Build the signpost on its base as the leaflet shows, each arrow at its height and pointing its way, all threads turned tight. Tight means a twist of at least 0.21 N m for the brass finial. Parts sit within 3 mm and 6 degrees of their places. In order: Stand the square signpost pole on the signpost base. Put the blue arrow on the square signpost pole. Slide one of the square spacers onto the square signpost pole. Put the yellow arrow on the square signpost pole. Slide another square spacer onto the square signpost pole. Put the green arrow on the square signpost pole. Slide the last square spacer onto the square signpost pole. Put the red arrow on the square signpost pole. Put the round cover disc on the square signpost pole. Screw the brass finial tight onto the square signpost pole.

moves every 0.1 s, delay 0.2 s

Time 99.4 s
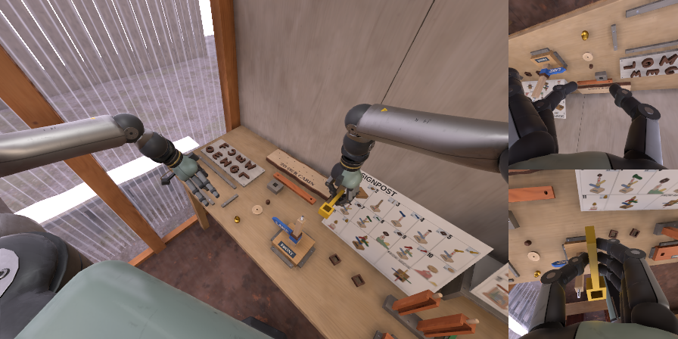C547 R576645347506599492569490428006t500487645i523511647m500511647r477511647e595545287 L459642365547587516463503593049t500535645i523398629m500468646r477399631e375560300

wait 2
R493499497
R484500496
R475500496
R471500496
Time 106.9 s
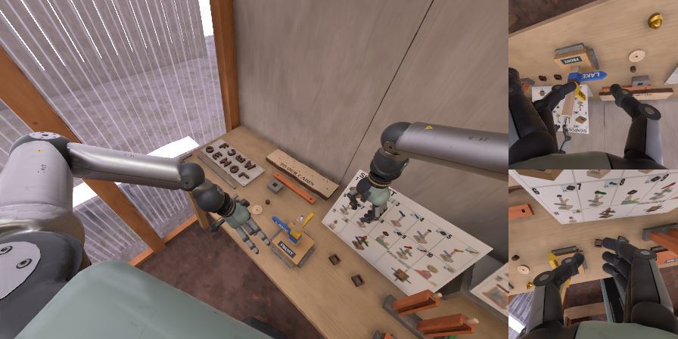C547 R598650335505600494562492422027t500477645i523522646m500521646r477521647e610544277 L504662330547587516463504593051t500535645i523398629m500466646r477399631e394572321

R548488474500504501500 L547521463
R543489477500503501500 L547521463
R537491480500502500500 L548521464
R530492483500502500500 L549520467501500501500e564528503
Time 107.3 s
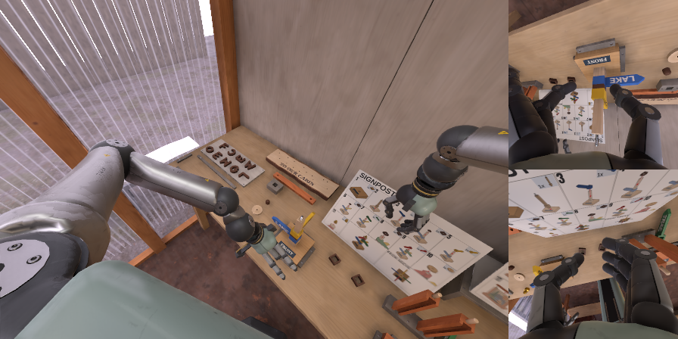C547 R622645323504600494557493418027t500477645i523522646m500521646r477522647e626539260 L527673312548586516462504593051t500535645i523398629m500466646r477399631e423588332

R523494487 L552519475e565523498
R518495490500501499500 L556518484e561520493
R509497494e504506496 L556513499e553513491
R502498497e503509499 L554509512500501499500e547505492
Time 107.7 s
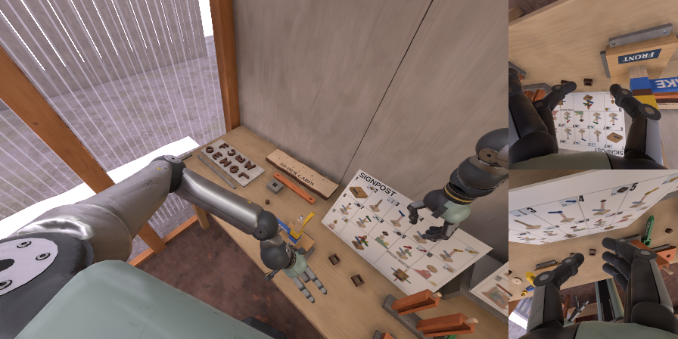C547 R632643317503600494555493417027t500477645i523522646m500521646r477522647e629538254 L547680302547587516462503592051t500535645i523398629m500466646r477399631e444597332

L548506520
L541505523
L533507520
L526510516
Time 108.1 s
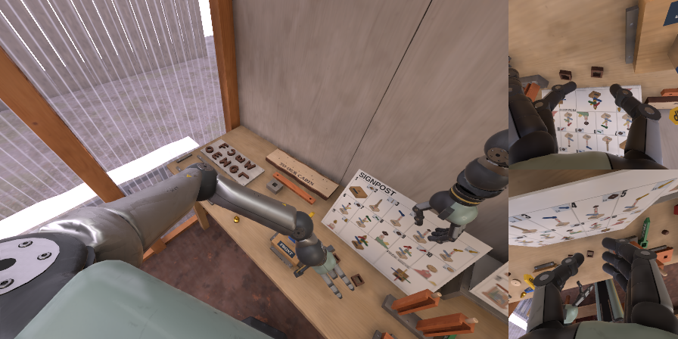C547 R634642316504600494555493417027t500477645i523522646m500522646r477522647e631540252 L570685306547587516463504593051t500535645i523398629m500466646r477399631e465601328

L515514509
L507514504
L502509501
L500503500
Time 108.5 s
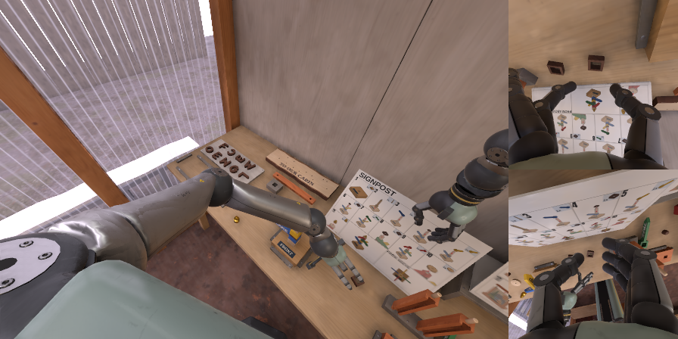C547 R634642316504600494555493417027t500477645i523522646m500522646r477522647e631540252 L580691312547587515463504593051t500535645i523398629m500466646r477399631e475602324

hold
hold
hold
hold
hold
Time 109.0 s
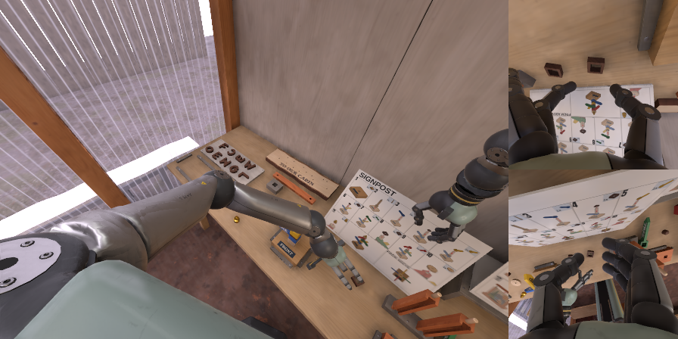C547 R634642316504600494555493417027t500477645i523522646m500522646r477522647e631540252 L581692312547587515463504593051t500535645i523398629m500466646r477399631e476603323

R497498500 L497499500
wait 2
R498499499
hold
L499500499
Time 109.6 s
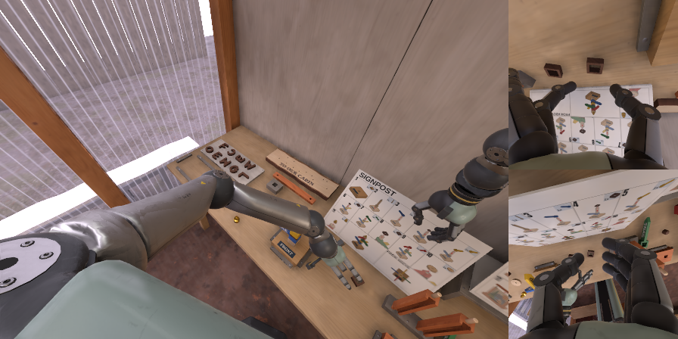C547 R633642317504600494555493417027t500477645i523522646m500522646r477522647e631540252 L580692313547587515463504593051t500535645i523398629m500466646r477399631e476603323

L502506500
L505513501501499500500
L506517502
L507519502t500498500m500502500r500498498
L505518502500500499500t500497500m500504500r500499499
